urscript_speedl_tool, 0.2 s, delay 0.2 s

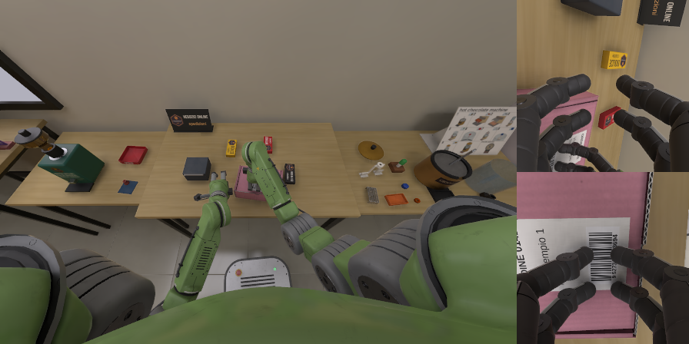R -13 742 383, 0 100 0, -14 0 -99, 14, tips 19 -15 147, 18 15 146, -18 15 146, -18 -15 146. L -159 650 360, -14 59 80, -10 -81 58, 22, tips 18 19 147, 18 -19 146, -18 -19 146, -18 19 147. Base. Camera 1639, 0 85 52, 100 0 0

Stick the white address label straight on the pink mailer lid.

speedl(in_tool([0.057, -0.004, -0.043, 0.00, 0.00, 0.00]), a=5) # right
rq_move(227) # right
set_thumb([0.000, 0.000, 0.000]) # right
set_index([0.000, 0.000, 0.000]) # right
set_middle([0.000, 0.000, 0.000]) # right
set_ring([0.000, 0.000, 0.000]) # right
speedl(in_tool([0.000, 0.001, 0.005, 0.00, 0.00, 0.00]), a=5) # left
rq_move(211) # left
set_thumb([0.000, 0.000, 0.000]) # left
set_index([0.000, 0.000, 0.000]) # left
set_middle([0.000, 0.000, 0.000]) # left
set_ring([0.000, 0.000, 0.000]) # left
set_base([0.000, 0.000, 0.00])
